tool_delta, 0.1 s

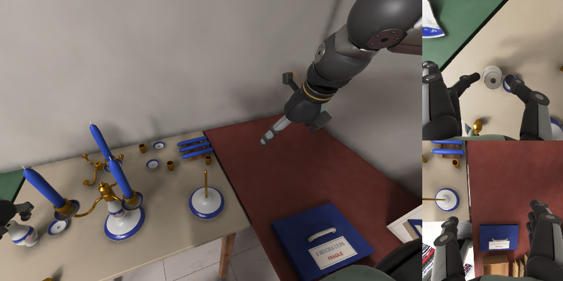R 209 310 393, -1 94 34, 91 -13 39, 126, tips 0 -75 145, 23 74 147, 0 74 147, -23 74 147. L -560 519 225, -34 92 20, 51 0 86, 46, tips 0 33 145, 23 -98 133, 0 -31 147, -23 -103 129. Base. Camera 620, 0 66 75, 100 0 0

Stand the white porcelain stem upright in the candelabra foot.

L500500500500500500489t500493500i500495496m500507500r500500500 B500500500
